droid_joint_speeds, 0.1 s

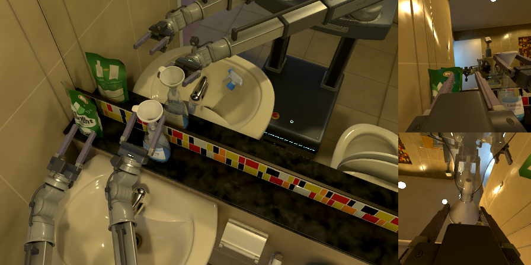R joints -37 169 207 -131 -46 -58, 878 301 1193, 88 0 47, 0 100 0, 72. L joints 31 71 100 -60 35 65, 767 466 1148, 96 0 28, 0 -100 0, 50. Torso joints 592. Camera 357 -97 2114, 48 23 -85, 42 -91 0

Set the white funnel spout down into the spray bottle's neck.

[0.00, 0.000, 0.000, 0.00, 0.00, 0.00, 0.00, 0.00, 0.000, 0.000, 0.00, 0.00, 0.00, 0.37, 0.000]
